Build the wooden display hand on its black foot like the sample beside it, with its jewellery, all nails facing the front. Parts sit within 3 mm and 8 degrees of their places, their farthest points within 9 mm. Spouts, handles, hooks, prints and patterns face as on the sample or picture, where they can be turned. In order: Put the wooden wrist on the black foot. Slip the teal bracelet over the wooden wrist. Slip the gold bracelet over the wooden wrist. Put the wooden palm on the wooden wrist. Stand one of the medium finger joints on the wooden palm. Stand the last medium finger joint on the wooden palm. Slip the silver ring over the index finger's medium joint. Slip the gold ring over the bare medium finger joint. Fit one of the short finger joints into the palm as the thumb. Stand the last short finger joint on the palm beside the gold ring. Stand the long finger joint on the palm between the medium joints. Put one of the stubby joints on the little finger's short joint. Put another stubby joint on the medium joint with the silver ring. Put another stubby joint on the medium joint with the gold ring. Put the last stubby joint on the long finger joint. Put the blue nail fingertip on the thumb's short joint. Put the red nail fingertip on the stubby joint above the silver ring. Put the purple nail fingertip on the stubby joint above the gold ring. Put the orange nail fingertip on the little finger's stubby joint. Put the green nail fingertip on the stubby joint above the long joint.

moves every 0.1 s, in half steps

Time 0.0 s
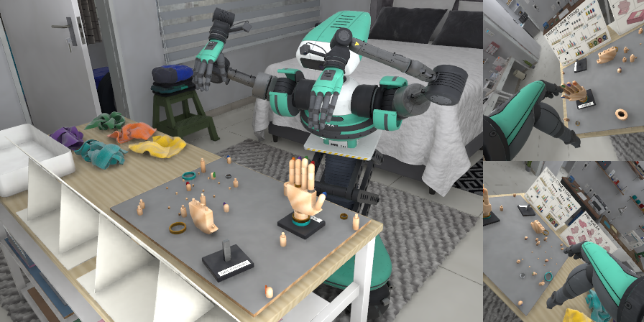C526 R473594588499600500450500413096t515488623i521606624m504606625r487607622l472604602e467602671 L550605526500600500550500587096t515512623i521394624m504394625r487393622l472396602e641593538

R500502500 L500502500
R503494503e497498489 L500492503e489508491
R503476506499500501500e492496474 L503474506499500501500e472520483
R503458506e493484467 L503458506e462518481
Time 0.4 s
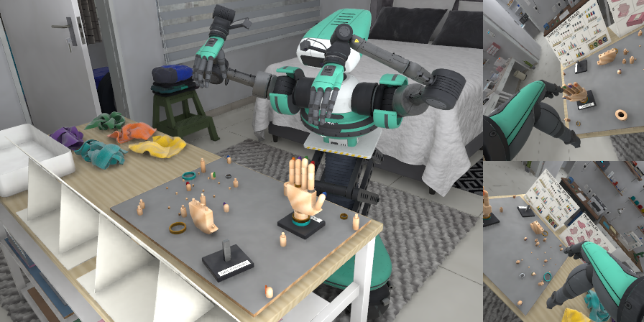C526 R473590589499600500450499413096t515488623i521606624m504606625r487607622l472604602e466603669 L551601527499600499550501587096t515512623i521394624m504394625r487393622l472396602e639595536

R501454504e495476466 L503456503e458512488
R500462500e497472472 L500462500e459508495
R499478496e500482475 L497478497e462514498
R497498494503500500500e499498473 L497500494501500499500e460528497
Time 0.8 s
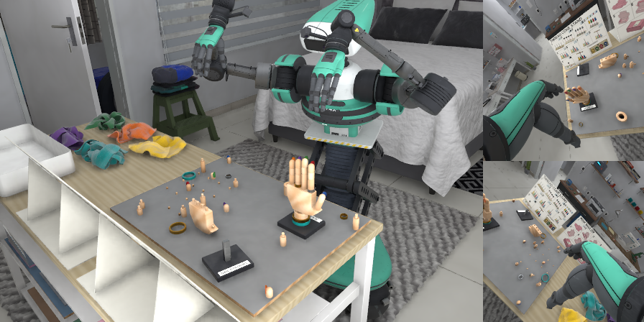C526 R473582589499600499450499413096t515488623i521606624m504606625r487607622l472604602e466598664 L551594527499600500550501587096t515512623i521394624m504394625r487393622l472396602e631598535

Re497506477 Le473528496
R496506496
L500500500
R503498503
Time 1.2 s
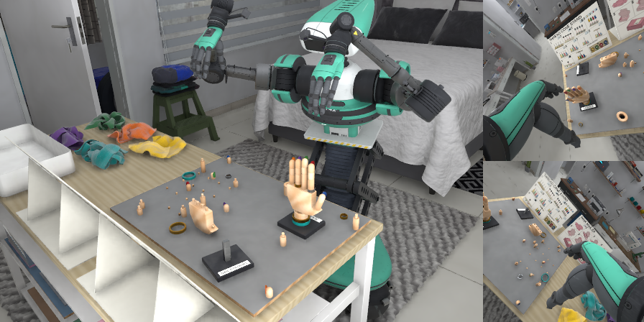C526 R472583588499600501450500413096t515488623i521606624m504606625r487607622l472604602e465600662 L550595526500600500550500587096t515512623i521394624m504394625r487393622l472396602e628602534

hold
B502500499
B507499496
B512499493
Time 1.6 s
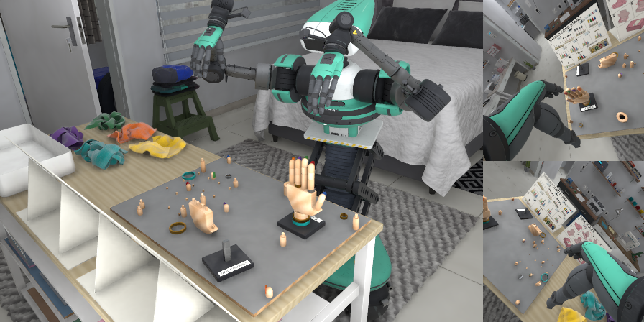C526 R472583588499600500450500413096t515488623i521606624m504606625r487607622l472604602e465600662 L549594525499600500550500586096t515512623i521394624m504394625r487393622l472396602e627602533

B517499490
B521498487
B525497484
B529497483
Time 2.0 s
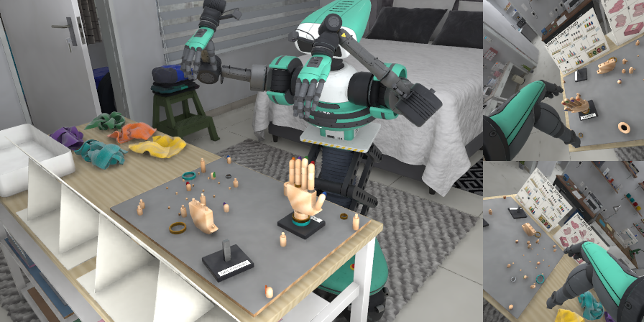C526 R464583585499600501446500416096t515488623i521606624m504606625r487607622l472604602e460600659 L538595519499600500554500584096t515512623i521394624m504394625r487393622l472396602e617602525

B532497481
B535497479
B537497477
B538496477
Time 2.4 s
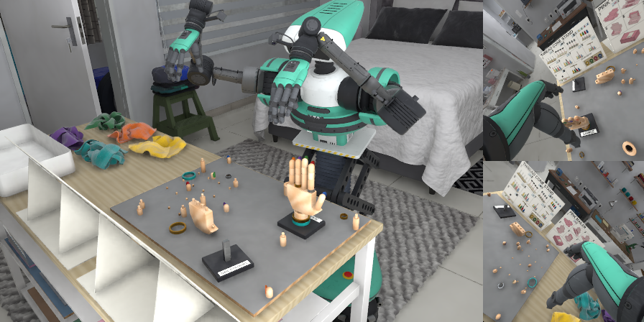C526 R451583581499600501441500419096t515488623i521606624m504606625r487607622l472604602e453600656 L522595511499600500559500581096t515512623i521394624m504394625r487393622l472396602e602602512

B539496476
B540496476
B539496476
B538496477
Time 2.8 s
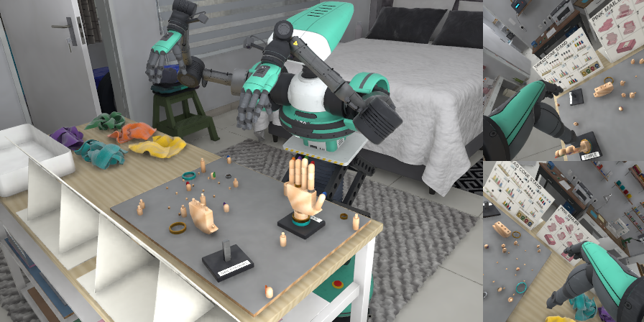C526 R436583578499600501436500423096t515488623i521606624m504606625r487607622l472604602e444600652 L502595503500600500564500577096t515512623i521394624m504394625r487393622l472396602e582602499

B536496478
B535497480
B531497481
B528497483
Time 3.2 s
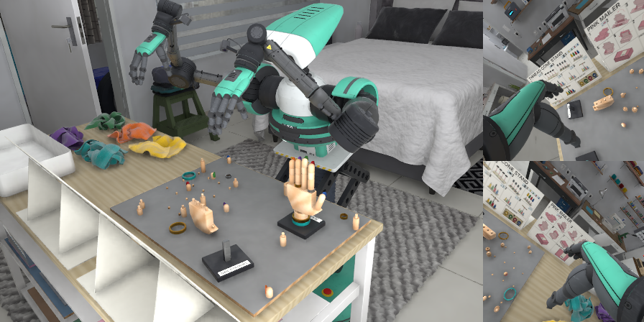C526 R424583576499600501431500427096t515488623i521606624m504606625r487607622l472604602e435600650 L485595497500600500569500573096t515512623i521394624m504394625r487393622l472396602e564602488

B524498485
B521498488
B516499490
B511499494
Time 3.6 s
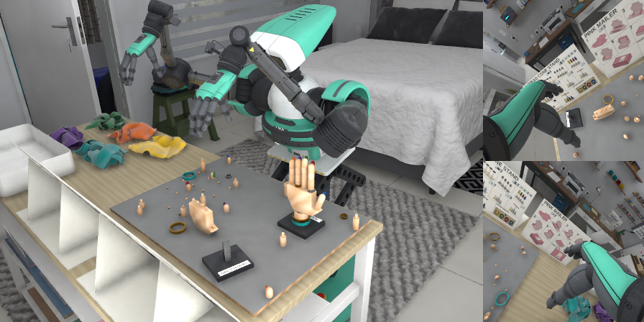C526 R417583575499600501429500430096t515488623i521606624m504606625r487607622l472604602e430600649 L475595495500600500571500570096t515512623i521394624m504394625r487393622l472396602e553602482

B505500497
hold
hold
hold
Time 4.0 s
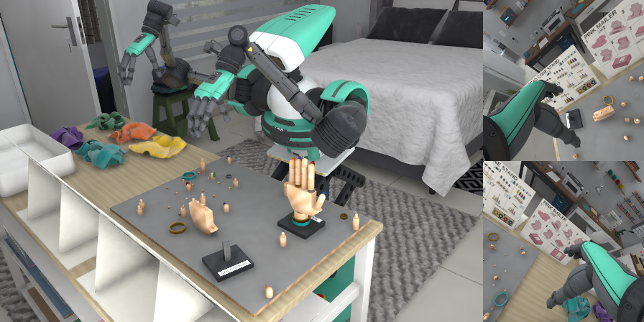C526 R417583576499600501429500430096t515488623i521606624m504606625r487607622l472604602e430600648 L475594495499600500571500570096t515512623i521394624m504394625r487393622l472396602e551602481

hold
hold
hold
Li501500500r500508501l500501501
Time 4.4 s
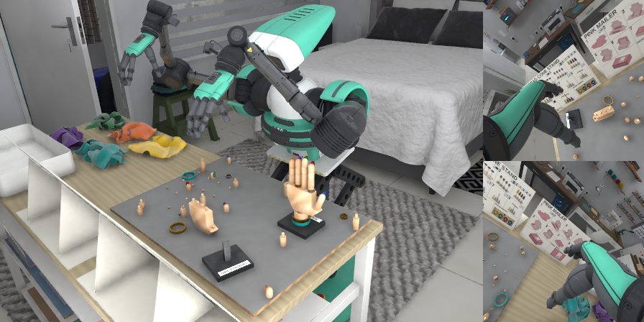C526 R417583575499600501429500430096t515488623i521606624m504606625r487607622l472604602e430600648 L475595495500600500571500570096t515512623i521394624m504394625r487393622l472396602e551602481

Li502500500m501500500r500538496l502520507
Li502500500m502500500r502562471l505552498
Lr502552451l507562471
Lr503524452l505539452
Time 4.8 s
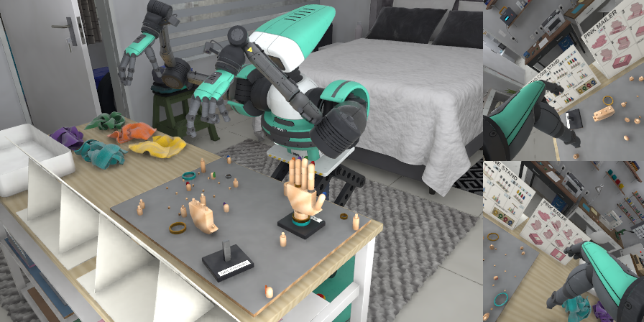C526 R417583575499600501429500430096t515488623i521606624m504606625r487607622l472604602e430600648 L475595495500600500571500570096t515512623i523394624m506394625r490459583l478458588e551602481

Ll502512463
Ll500499484
hold
Lr500500499l501500498e508484500
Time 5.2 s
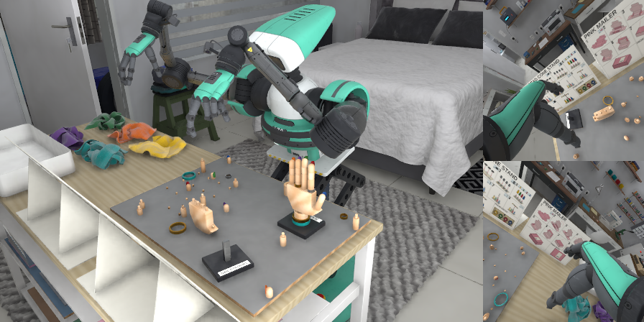C526 R417583575499600501429500430096t515488623i521606624m504606625r487607622l472604602e430600648 L475595495500600500571500570096t515512623i523394624m506394625r490460567l479461561e551602481

Ll500500498e525460500
Le542444500
Re501496499 Le547438505
Le544436510
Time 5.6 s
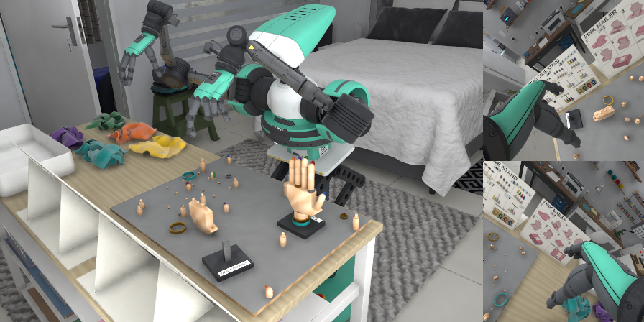C526 R417583576499600501429500430096t515488623i521606624m504606625r487607622l472604602e430599649 L475595495500600500571500570096t515512623i523394624m506394625r490460566l478461559e559592481

Le542438514
Le538440519
Le537442523
Le534444526
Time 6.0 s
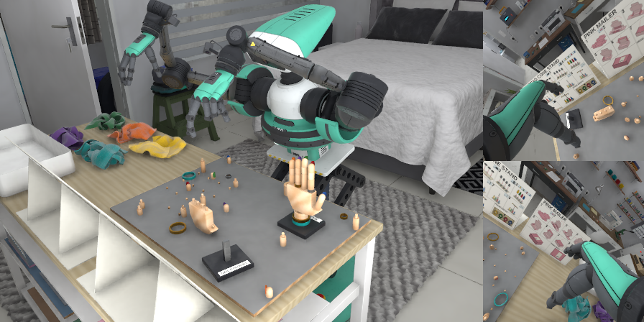C526 R417583575499600501429500430096t515488623i521606624m504606625r487607622l472604602e430600649 L475595495500600500571500570096t515512623i523394624m506394625r490460566l478461559e567580485

Le529444530
Le528442534
L501502501e527444538
Le525446543
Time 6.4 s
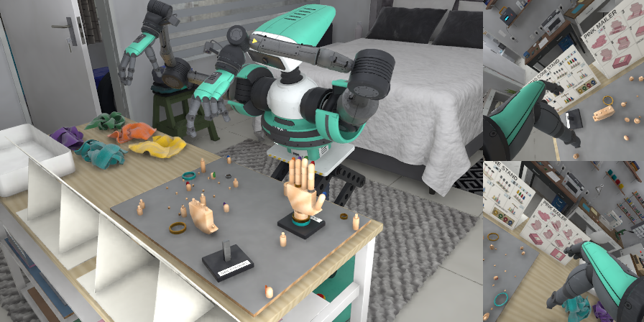C526 R417583576499600501429500430096t515488623i521606624m504606625r487607622l472604602e430599649 L475595495500600500571500570096t515512623i523394624m506394625r490460566l478461559e573569491

Le519452543
hold
hold
hold
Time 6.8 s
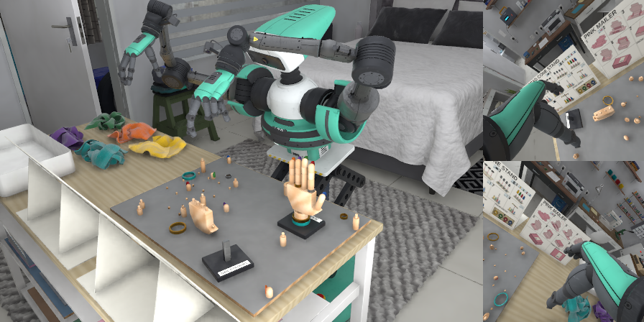C526 R417583576499600501429500430096t515488623i521606624m504606625r487607622l472604602e430600648 L475595495499600500571500570096t515512623i523394624m506394625r490460566l478461559e576563497

L501490499500510500500t500498500i500505501m500502500
L503480503500522500500t500493501i500510501m500507500e502516484
L511478511500530500500t500488501i501514501m500512500e506532472
L521484519500536500500t500486501i501512500m500512500e510542465
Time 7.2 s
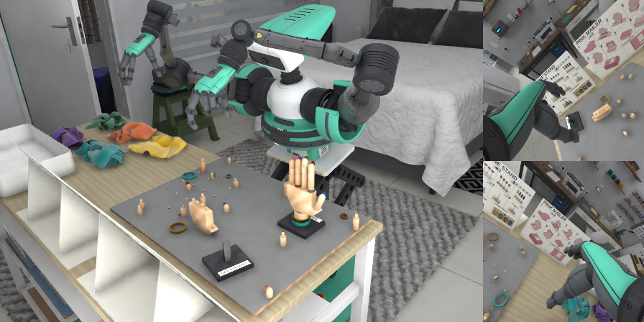C526 R417583576499600501429500430096t515488623i521606624m504606625r487607622l472604602e430599648 L476591496500600500582500558082t515502624i524408626m506403625r490460566l478461559e577567494

L527500521500540500500t500489500i500504500m500512500e519546465
L528514523500540500500t500496500i500503500m500505500
L530524524500540500500t500499500i500501500m501500500
L528526523500540500500t500494500i500504500m500501500r500500499
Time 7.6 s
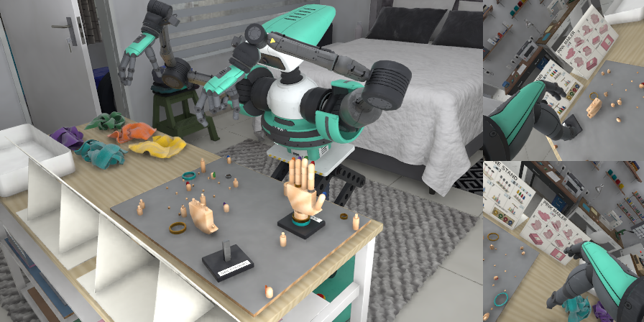C526 R417583575499600501429500430096t515488623i521606624m504606625r487607622l472604602e430599649 L482593501500600499595501532070t515495624i524412626m506410625r490460566l478461559e582575487

L528526523500540500500t500498500i500501500m500502500r499500500
L528526523501538499500t500494500i500503500m500504500r500500499
L528526523501538499500t500502500i500499500m500501500r500500501
L527526524501540501500i500499500
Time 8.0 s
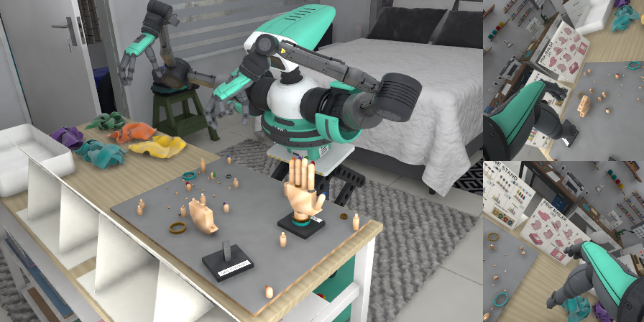C526 R417583575499600501429500430096t515488623i521606624m504606625r487607622l472604602e430599649 L487598505500600500600500507063t515491624i524414626m506413625r490460566l478461559e587582484

L527526524500540500500e523522495
L528526523500540500500e518520496
L528526523501540499500e516518496
L528526523501540499500
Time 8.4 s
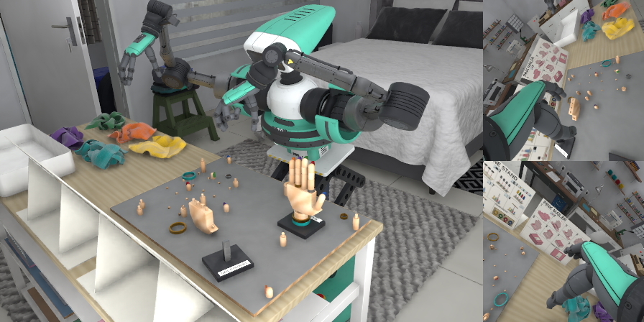C526 R417583575499600501429500430096t515488623i521606624m504606625r487607622l472604602e430600648 L493603511500600500597500475066t515494624i524413626m506413625r490460566l478461559e592587483

L528526523500538500500
L527526524500538500500
L525526523500540500500
L527526524501540499500
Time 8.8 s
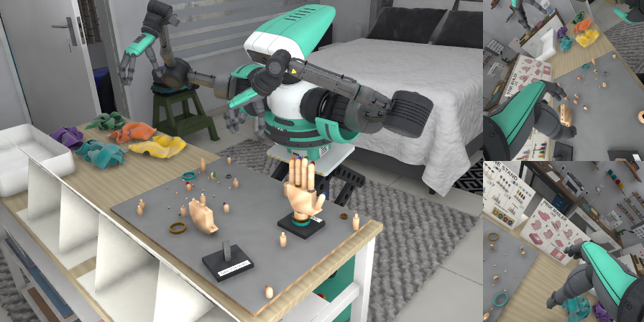C526 R417583575499600501429500430096t515488623i521606624m504606625r487607622l472604602e430599649 L499608515499600499586500448066t515494624i524413626m506413625r490460566l478461559e594592482

L528526523501540499500
L528526523500540500500
L528526523500540500500
L528526523501538499500
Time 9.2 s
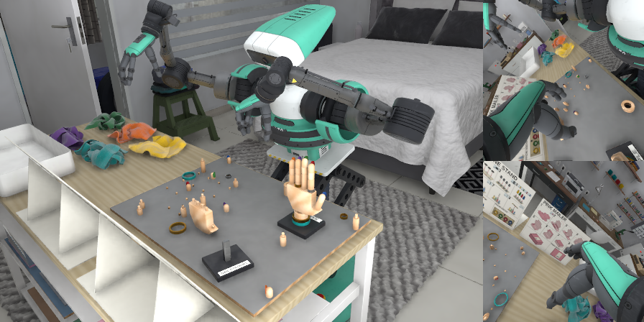C526 R417583575499600501429500430096t515488623i521606624m504606625r487607622l472604602e430599649 L505613520499600500567500426066t515494624i524413626m506413625r490460566l478461559e595596481

L527526524501538499500e499504499
L527526524500540500500
L528526523500540500500
L528526523500540500500
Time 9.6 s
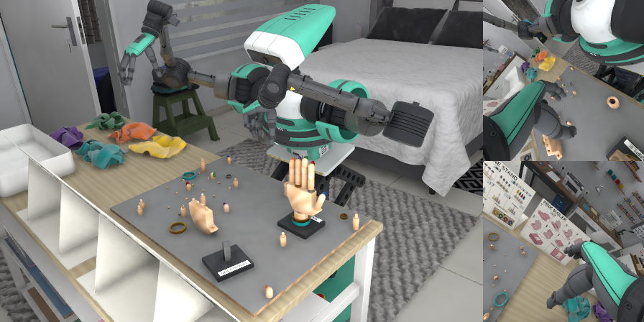C526 R417583576499600501429500430096t515488623i521606624m504606625r487607622l472604602e430599649 L511618525500600500543500410066t515494624i524413626m506413625r490460566l478461559e594598480

L528526523499540499500
L525526523499538499500
L527526524500538500500
L527526524500540500500e490500499
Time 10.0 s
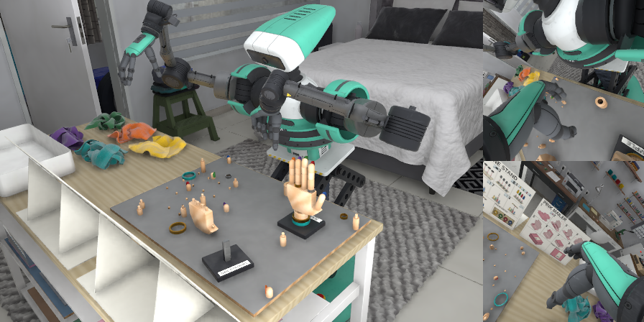C526 R417583576499600501429500430096t515488623i521606624m504606625r487607622l472604602e430599649 L516624530499600499516499401066t515494624i524413626m506413625r490460566l478461559e592600479

L527528521501540499500
L525530520501540499500
L524532521500540500500
L524532521500540500500
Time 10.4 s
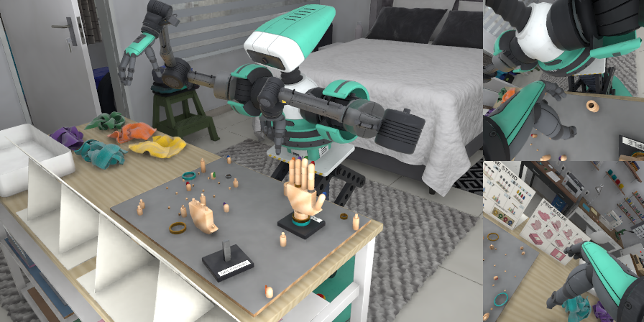C526 R417583575499600501429500430096t515488623i521606624m504606625r487607622l472604602e430599649 L521630534499600500487499401066t515494624i524413626m506413625r490460566l478461559e589601479

L522532520500538500500
L521534519499538499500e476500496
L520536517499540499500e475502494
L520538514500540500500e470502498
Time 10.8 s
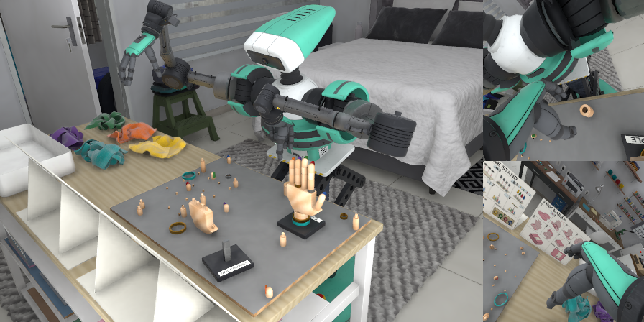C526 R417583575499600501429500430096t515488623i521606624m504606625r487607622l472604602e429600648 L525635537500600499463499407066t515494624i524413626m506413625r490460566l478461559e584602478

L517538514500540500500
L515540513500540500500
L515542513500540500500
L513542510500538500500
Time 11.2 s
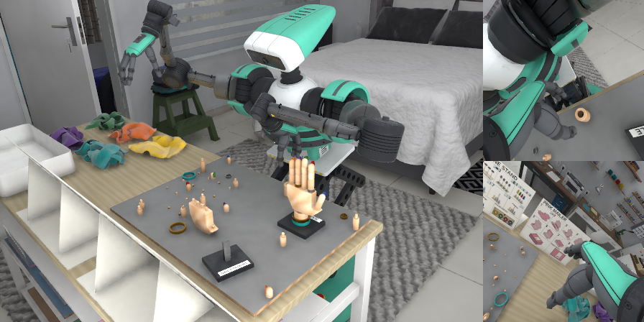C526 R417583576499600501429500430096t515488623i521606624m504606625r487607622l472604602e430599649 L529645540500600499435499424066t515494624i524413626m506413625r490460566l478461559e578605477

L511542509500538500500
L510542507500540500500e465498501
L507544507500540500500e459496504
L506544506500538500500e463502503
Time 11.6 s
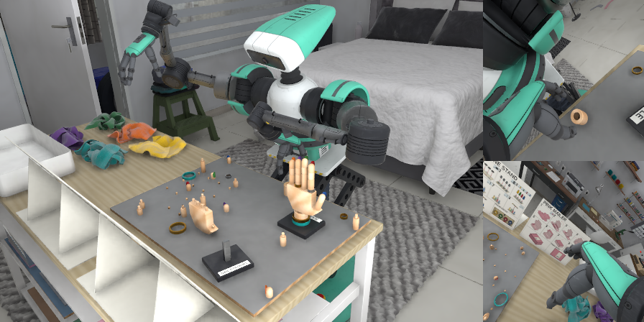C526 R417583576499600501429500430096t515488623i521606624m504606625r487607622l472604602e430599649 L530653542500600499416500446066t515494624i524413626m506413625r490460566l478461559e570606477

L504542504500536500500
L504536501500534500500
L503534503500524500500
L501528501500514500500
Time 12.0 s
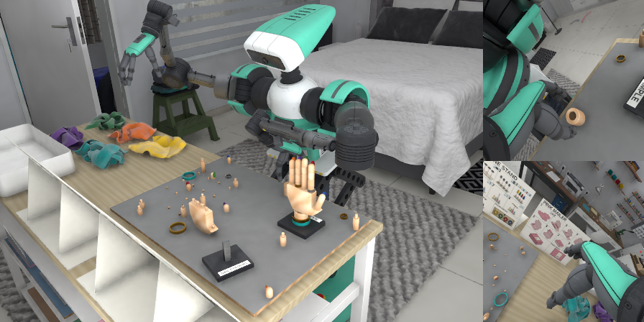C526 R417583575499600501429500430096t515488623i521606624m504606625r487607622l472604602e430599649 L531661542500600500407500464066t515494624i524413626m506413625r490460566l478461559e563610477

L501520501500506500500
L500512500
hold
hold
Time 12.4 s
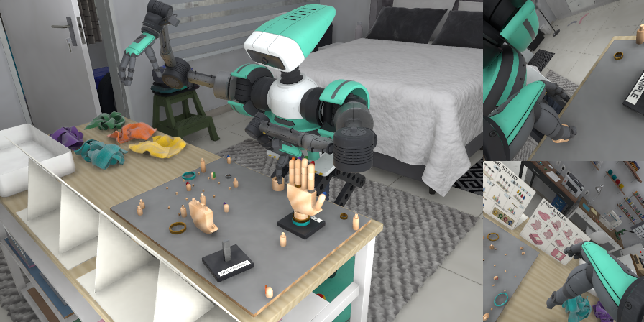C526 R417583575499600501429500430096t515488623i521606624m504606625r487607622l472604602e430599649 L531662542500600500406500466066t515494624i524413626m506413625r490460566l478461559e562611478

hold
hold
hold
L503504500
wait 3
